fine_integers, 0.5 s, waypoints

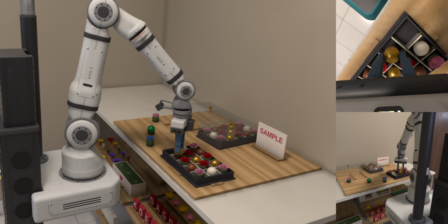R 389 -105 858, 0 0 -100, 71 71 0, 32. Base. Camera -265 -1177 1404, 46 83 -31, 88 -47 6
38900,-10513,85819,11976,29015,25,3206,0,0,0

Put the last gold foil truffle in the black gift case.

38876,-10500,83634,12109,28950,22,2847,2,-4,-2
